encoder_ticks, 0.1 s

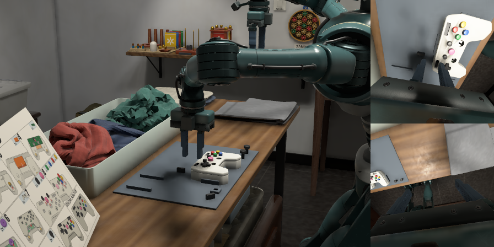R joints 122 60 -97 114 -67 102 -125, 378 -261 1130, 0 0 -100, 0 -100 0, 110. L joints 97 43 -111 106 90 -73 -28, 440 182 900, 0 1 -100, -100 1 0, 32. Torso joints 401. Base. Camera -34 1413 1381, 36 -89 -29, -93 -37 -1
3440,2734,940,3342,1288,3214,625,110,3147,2533,784,3255,3070,1216,1731,32,401,0,0,2048

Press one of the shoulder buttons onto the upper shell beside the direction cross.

3440,2735,940,3343,1287,3213,626,110,3134,2488,779,3167,3088,1237,1694,32,402,0,0,2048
